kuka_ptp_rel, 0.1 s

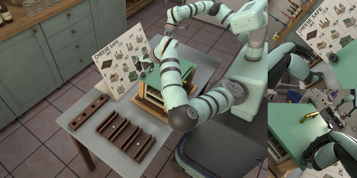R joints 109 45 -73 90 143 -73 -14, 484 38 211, 0 1 -100, -17 99 1, 19, tips 13 22 104, 19 55 105, 5 54 105. L joints 119 103 -77 129 118 -97 92, 455 299 278, 0 0 -100, -99 -15 0, 34, tips 13 -16 104, 20 -62 105, 6 -63 105. Torso joints 165. Base. Camera 92 860 917, 40 -52 -76, -80 -60 0

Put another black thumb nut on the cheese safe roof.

R: PTP_REL {A1 0.96, A2 1.57, A3 -1.38, A4 2.90, A5 -3.66, A6 3.95, A7 5.16}
R: GRIP(4.7)
L: PTP_REL {A1 0.04, A2 0.04, A3 0.02, A4 0.06, A5 0.04, A6 -0.04, A7 0.04}
L: GRIP(34.4)
